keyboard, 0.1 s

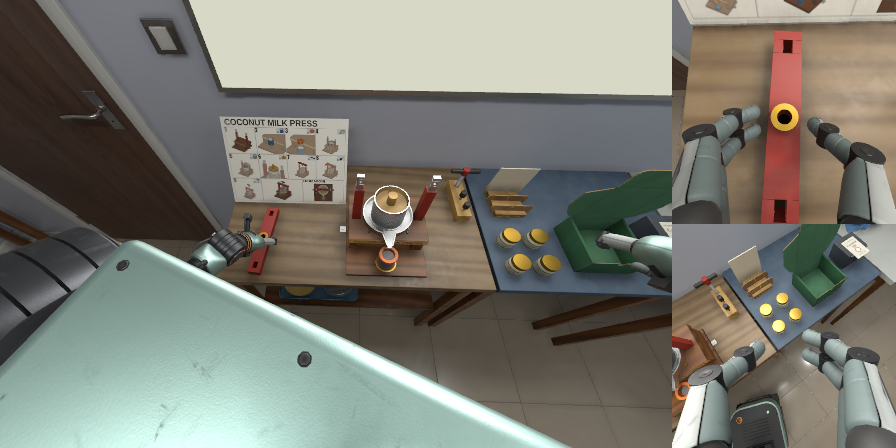R 512 416 195, 37 80 48, 81 -2 -59, 41, tips 0 -30 146, 12 28 147, -12 28 146. L -248 756 409, 7 83 56, 99 0 -13, 52, tips 0 35 146, 12 -34 147, -12 -34 147. Base. Camera 798, 0 85 52, 100 0 0

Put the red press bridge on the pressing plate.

L> f6 w2 x21 thumb 0 -4 0 index 0 4 0 middle 0 4 0
